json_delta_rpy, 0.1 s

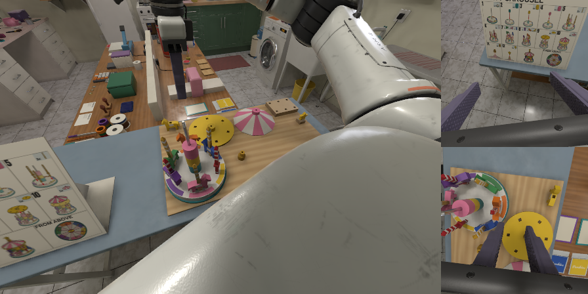R 512 -192 267, 2 6 -100, 93 -36 -1, 38. L 234 420 351, 65 0 -76, 0 -100 0, 128. Base. Head -37 52. Camera 130 -45 498, 49 -38 -78, -61 -80 0

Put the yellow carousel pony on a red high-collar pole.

{"right": {"position": {"x": 20.5, "y": -5.0, "z": -17.1}, "rotation": {"roll": 1.3, "pitch": -0.6, "yaw": -0.9}}}
